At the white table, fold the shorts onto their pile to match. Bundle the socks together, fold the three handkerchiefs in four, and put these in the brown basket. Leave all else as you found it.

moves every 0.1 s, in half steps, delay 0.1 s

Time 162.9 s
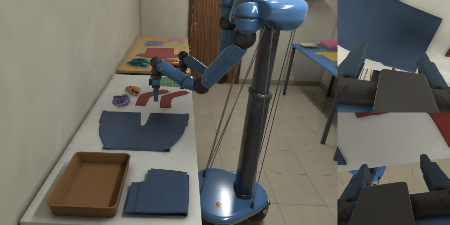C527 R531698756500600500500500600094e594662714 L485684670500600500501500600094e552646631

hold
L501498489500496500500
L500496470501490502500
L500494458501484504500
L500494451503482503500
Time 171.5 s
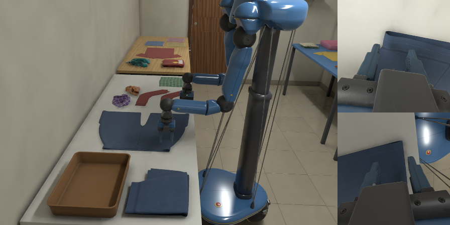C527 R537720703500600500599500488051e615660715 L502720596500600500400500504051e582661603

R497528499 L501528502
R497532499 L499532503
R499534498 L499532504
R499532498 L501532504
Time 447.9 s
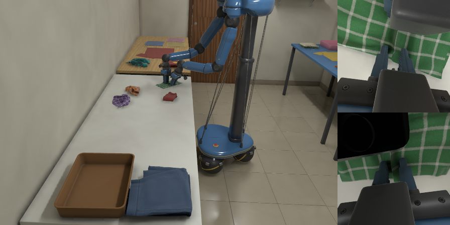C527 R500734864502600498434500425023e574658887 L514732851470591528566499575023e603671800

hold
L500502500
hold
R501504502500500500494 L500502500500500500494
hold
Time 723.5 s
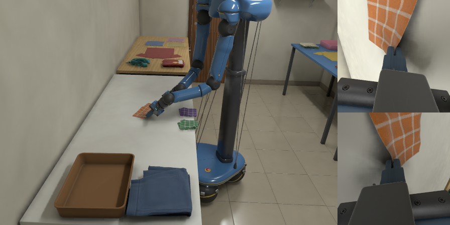C527 R489730739436571530436429530002e561667789 L468731694436570531564571470002e579668697

L502500499501500502500
L500498500
L500500500
hold
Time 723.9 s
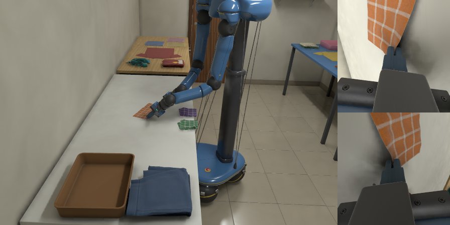C527 R490731738435569531438428530002e561666788 L469731694435569531563572470002e581668698

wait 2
R498498501500500500510 L499498503500500500510
R496496501 L497496503
R496496501 L496494501
R497496503500500500516 L496494501500500500516
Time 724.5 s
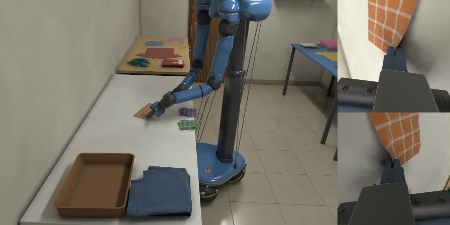C527 R489731738435569531437428530006e561666789 L469731694435570531563572470008e581668698

R497496503 L496494501
R499496503 L496496501
R500496500 L500498500
R503498497 L504498499
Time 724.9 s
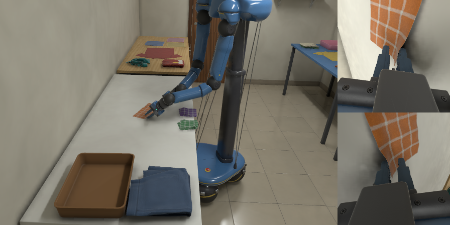C527 R489730739435569531437428530018e561667789 L468730694435570531563572470018e580668698

R513498494 L513496495
R520496491500500500504 L520496491500500500504
R524490490 L524492490
R522486490500500500507 L524486490500500500507
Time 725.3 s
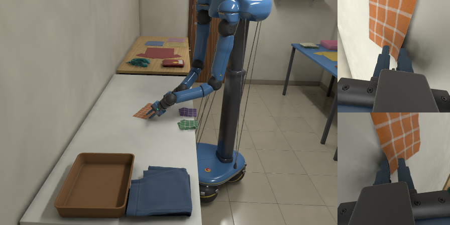C527 R492729737435569531437428530018e562667789 L471729693435570531563572470018e582668698

R518478492 L518478492
R511470494 L511470496
R507466496 L507466496
R506466498500500500503 L505468496500500500503
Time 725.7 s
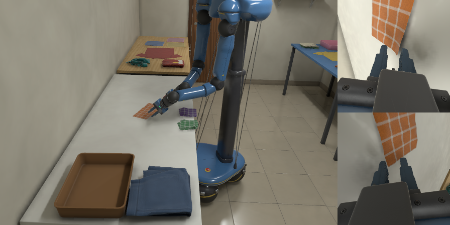C527 R495724735435569531437428530025e563667790 L474724691435569531563572470025e587668699

R506470498 L506470498
R504476499502498499500 L504474499502498499500
R496484499504494494500 L503484503505494496500
R485492501505488490500 L504492505508488491500
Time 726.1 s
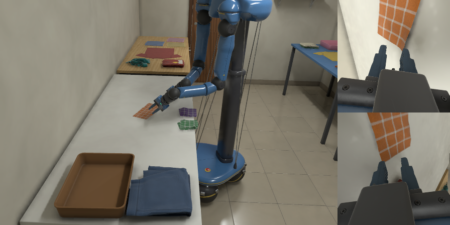C527 R496718735435570530436428528028e564667791 L475718691435570530564572472028e589669700

R481494500504484488500 L504496505507486489500
R482496502506484485503 L504496507509484489503
R484494501507482485500 L505494509509484489500
R483494500507482485500 L504494507509484489500
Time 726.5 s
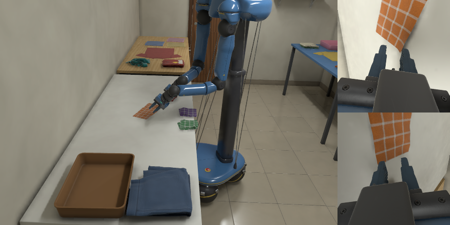C527 R492717735439575526426434517028e563667792 L476717692438573528572568484028e589669700

R481494500507482485500 L506496506511482488500
R479494501507480485500 L505494509511482488503
R480496503507480483500 L505494509510482486500
R480494503507478483503 L505494509512480485500
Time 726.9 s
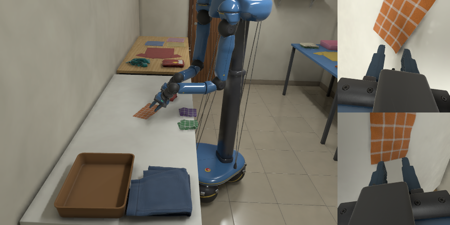C527 R488715735445581522418443502031e561667791 L478715694441577525579561499033e590669700

R477492501509478482500 L506494511512478485500
R477492501510478480500 L508492510512478485500
R475492502510476480500 L508492510514478485500
R475494502510474480500 L508494510513478483503
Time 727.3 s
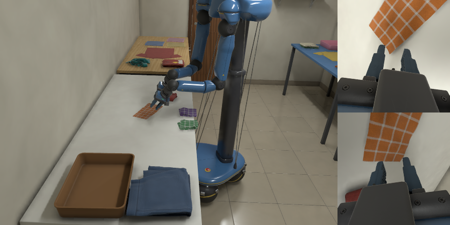C527 R483714736454587519411457484034e558666789 L479714696446581523584551518033e589669700

R475496500508474480500 L506496513513476483500
R476500498506472479504 L503498516514476485505
R475504494504472482500 L502502518512474485500
R473508490500470483505 L501508521510472486506
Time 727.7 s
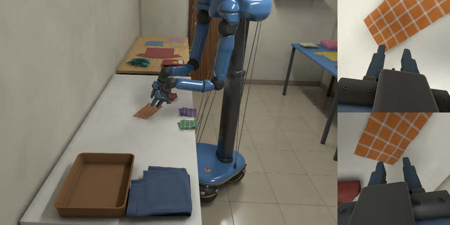C527 R478714736465592515411472463034e552665786 L480713699452585522584538538033e587669700

R474510486499470484500 L500510523511472488500
R474512486499470485503 L498510524511472490507
R475512488499470485500 L497510522509474490500
R476512487499472485500 L497510522509474489500
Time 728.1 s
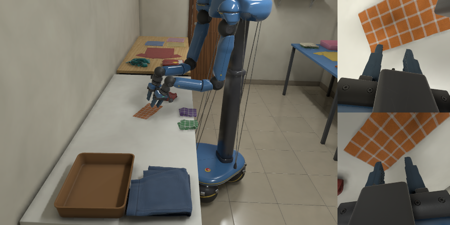C527 R472716733473596508420483443040e546662783 L480716704456588519577526559040e586668701

R476510487499472485500 L499510522509476489500
R477510489499474485503 L498510520509476490503
R479510488500476487500 L498510520509476490500
R482508489500476487500 L498508520509478490500
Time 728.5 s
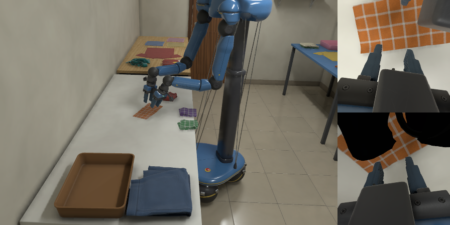C527 R466719730483599503432491428043e538659780 L479718709459590517566516574043e584668701

R482508489500476487500 L500508517508480491500
R482508491498478488500 L500506517508482491500
R483508493499480490500 L500506517508482491500
R483506493499480490503 L499508515506482494503
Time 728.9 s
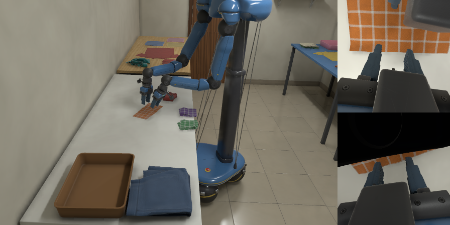C527 R462721728493600501445497417043e530654776 L479720713463592516554507584043e581668702

R484506491499480490500 L499508515506482494500
R487506492499484492500 L499506515506484494500
R492502496501490496500 L501502508505490496500
R497500499
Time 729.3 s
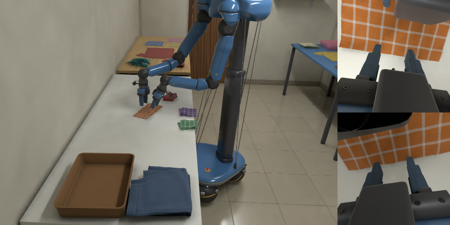C527 R459723726499600500457500410046e523648772 L479722716466593516543500590046e579668702

hold
hold
hold
hold
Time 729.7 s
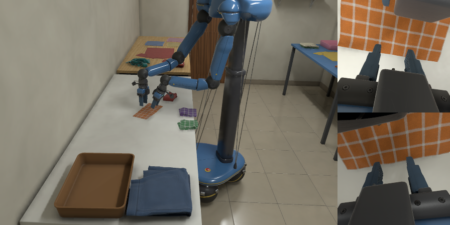C527 R459723726500600500457500410046e522647772 L479721716466593516543500590046e579668702

R502512499 L499514503
R506526498 L497528503
R508534497500498500500 L497534503500498500500
R505538496 L497536503
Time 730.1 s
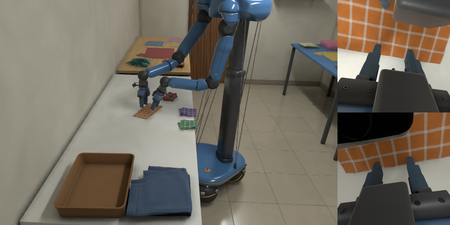C527 R460727726500600500457500410046e522647772 L479726716466593516542500591046e579668702

R503536497500498500500 L499536503
R502528499 L500530500
R500516500 L500516500
L500504500
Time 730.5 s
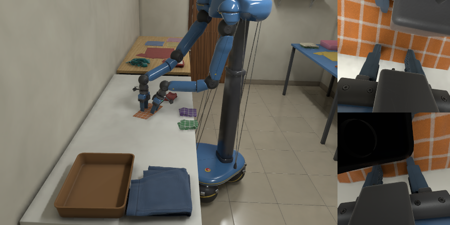C527 R460734725500600500459500409046e520643769 L478732717466593516542500591046e578667702

hold
hold
R501502502500500500490 L500504500499500498490
R501502502500500500490 L500504500499500498490
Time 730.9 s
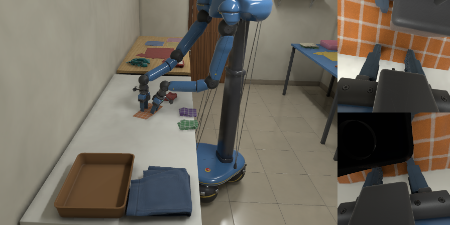C527 R460734725499600500459500409046e519643769 L478733717465592516542500591046e577667702

R501502502499500498490 L502502499500500500490
R501502502499500498490
L500504500500500500490
hold
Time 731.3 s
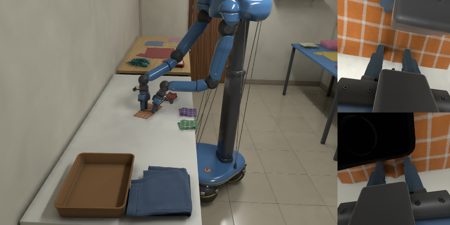C527 R460734725500600500459500409037e519643769 L478733717465592516542500591033e578667702

L500504500499500498497
hold
hold
hold
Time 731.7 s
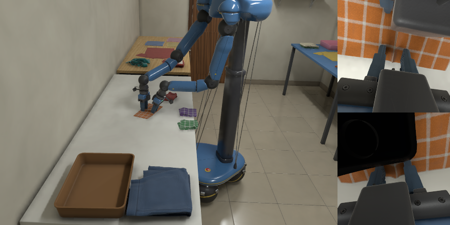C527 R460734725500600500459500409037e519643769 L478733717466593516542500591030e577667702

hold
hold
R500502500502500499490 L500502500500500500490
R500502500502500499490 L500502500500500500490
R501504502500500500495 L500504500500500500490
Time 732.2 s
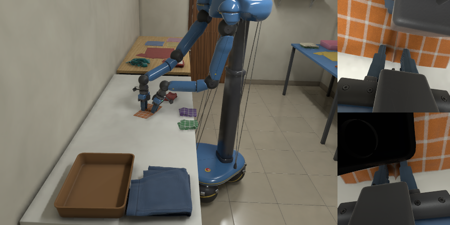C527 R460734725500600500459500409020e519643769 L478733717466593516542500591030e577667702

L500502500500500500491
hold
hold
R503504501
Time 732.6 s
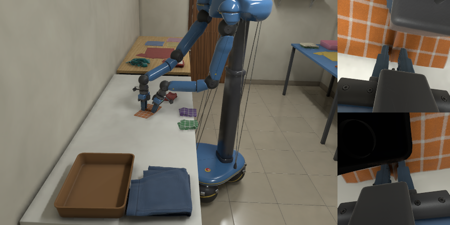C527 R460733725499600500459500409016e519643769 L478733717466593516542500591020e577667702

hold
hold
R501504502500500500492 L500504500500500500492
R501504502500500500492 L500504500500500500492
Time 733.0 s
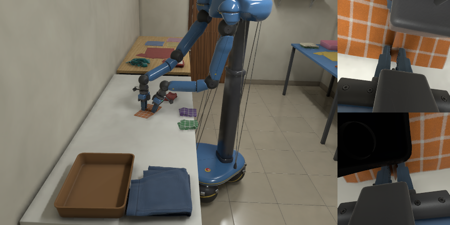C527 R460733725499600500459500409010e519643769 L478733717466593516542500591009e577667702

L502502499500500500495
R501504502501500497495
hold
hold
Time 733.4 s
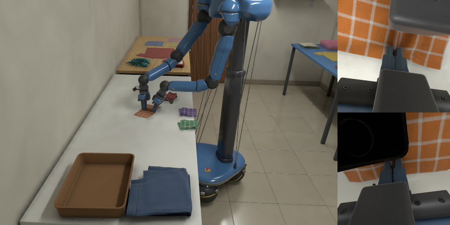C527 R460733725500600500459500409007e519643769 L478733717465592516542500591005e578667702

hold
hold
hold
hold
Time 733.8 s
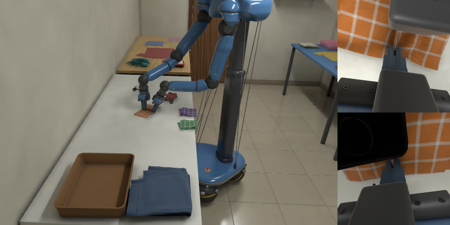C527 R460734725500600500459500409003e519643769 L478733717465592516542500591002e578667702

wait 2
R501494502 L500494500
R501484502 L500482500
R500474500 L500472500
R500468500 L502470499
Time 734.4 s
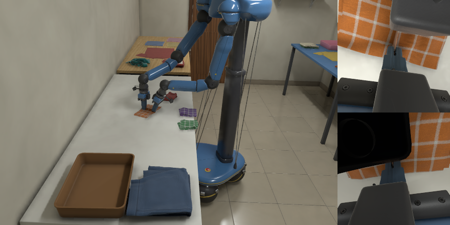C527 R460731725500600500459500409003e520644770 L478730717466593516542500591002e578667702

R500466500 L502468499
R500470500 L500468500
R500474500 L500472500
R500476500 L500478500
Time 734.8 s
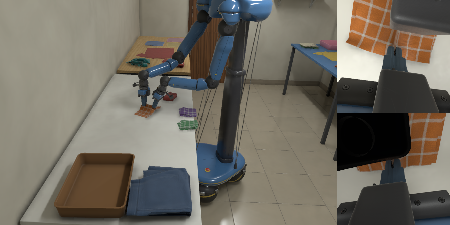C527 R460724725500600500459500409003e522647771 L478723717465592516542500591002e578668702

L500488500
R500496500 L500496500
hold
hold
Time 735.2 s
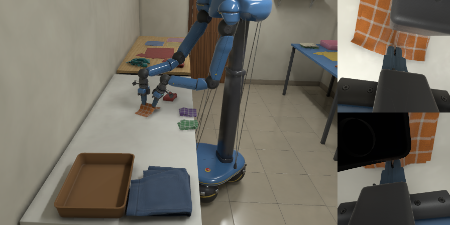C527 R460722725500600500459500409003e523647772 L478721717466593516542500591002e578667702

hold
R501484502499504503500 L500484500500502500500
R501468504499506503500 L499466498498506501500
R503460503499508503500 L499458498499508503500
R503460501501508502500 L499460498499508503500
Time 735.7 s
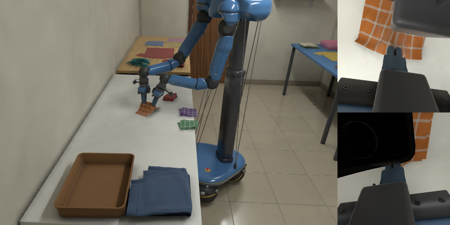C527 R460719726499600500457499410003e525649773 L478717717466593516544501590002e578667702

R501460502501508502500 L499460498499508503500
R499458503499508503500 L497458497501508502500
R498462507499512504500 L494460496499512504500
R498464507498516507500 L491464499498516505500
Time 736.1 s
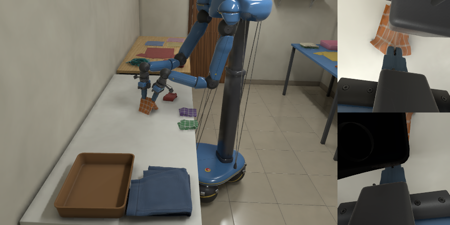C527 R461709726497600499451498413003e526651774 L478708716465592518549502587002e577667702

R497468510496520508500 L487468500496520506500
R493470511496522508500 L485468499494522508500
R494472513496524508500 L483470500495524510500
R494472513495526510500 L480472498495526510500
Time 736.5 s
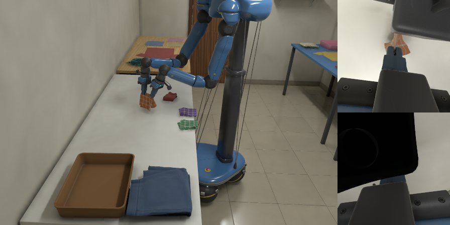C527 R460702728491600498439493421003e529653776 L475701716463591520561507579002e574667702

R491474511495526510500 L480474498495526510500
R491478511495526510500 L481476500495526510500
R493484511492526509500 L479482501492526509500
R493488511492524509500 L479488501492524509500
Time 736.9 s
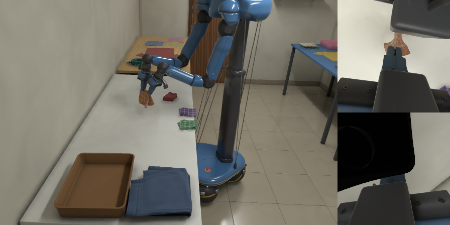C527 R458696731483599496425485435003e531655779 L471695716460588525575515565002e571666701

R493494511492524509500 L479494501492524509500
R492498509491524510500 L479496501491524510500
R494498508492522509500 L479498501491522510500
R494498508492520509500 L482498502492520507500
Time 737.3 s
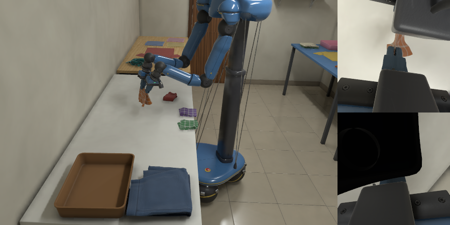C527 R456695733476597493416476452003e534657781 L466693716459587527584524548002e566665701

R494498508492520507500 L482496502492518507500
R494498508494518506500 L484498501494518506500
R496498508494518506500 L484498501494518506500
R496498506494518506500 L484498501494516506500
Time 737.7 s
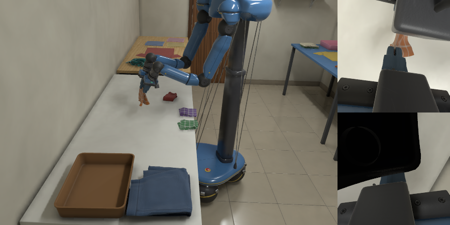C527 R455694735469595492411469466003e536659783 L462693716459587528589531534002e563664701

R496498506494516506500 L485498501494516506500
R496498506496514506500 L487498500494514506500
R498498505497508503500 L494498500498508505500
hold
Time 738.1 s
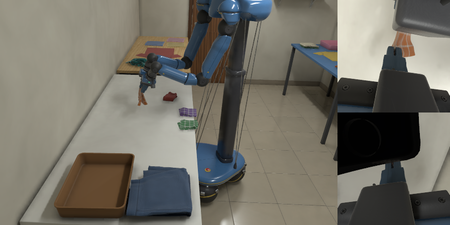C527 R454694736464593492409463479003e538660785 L458693716458586529590537521002e560663701

hold
hold
R500500500
hold
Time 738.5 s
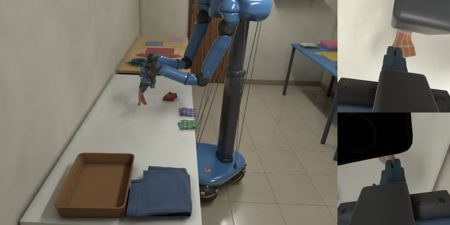C527 R454694736464593492409463480003e539660785 L458693717457586529590538520002e560663701

hold
B500501500
B499504499
B498509498
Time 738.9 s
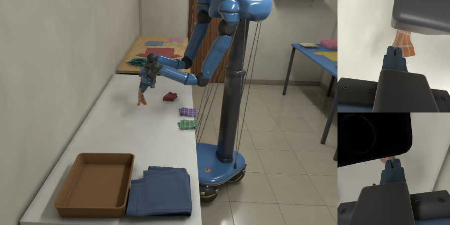C527 R454694736464593492409463480003e539660785 L458693716458586529590538520002e561663701

B496514496
B495519495
B494523494
B493527494
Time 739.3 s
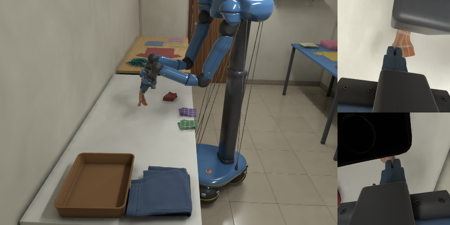C527 R456694733464593492409463481003e542660780 L460693713458586530591538519002e563663696

B492530492
B491534491
B490538490
B490541490
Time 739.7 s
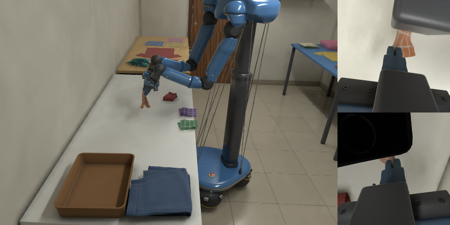C527 R462694724463593493409463483003e548660769 L465693704459586531591538517002e567663685

B489544489
B488547488
B487549487
B487551487
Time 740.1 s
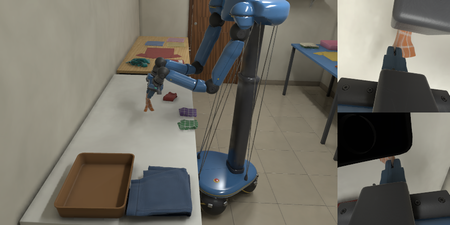C527 R470694710463593494408463486003e558660753 L473693691460586532591538514002e574663668

B487552487
B487554486
B486554486
B486555486
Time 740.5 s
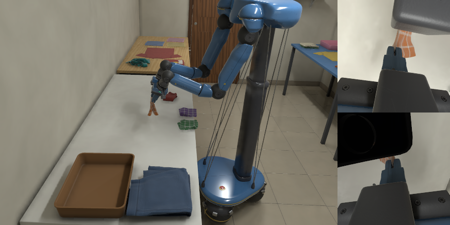C527 R479694694463593496408463490003e568660733 L480693674461586534592538510002e580663647

B486555486
B486555486
B486554486
B487553487
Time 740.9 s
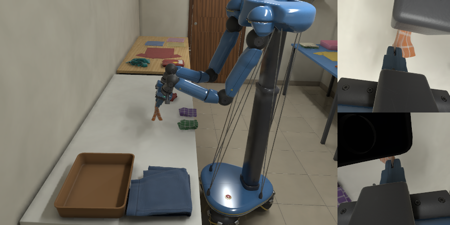C527 R487694677463593497407463494003e578660712 L488693657462586535592538506002e587663626

B487551487
B487549488
B488547488
B489545488
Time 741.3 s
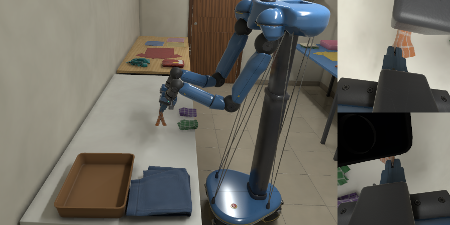C527 R494694660463593499407463498003e587660692 L494693640464586537593538503002e592663605

B490542489
B490538490
B491534491
B492531492
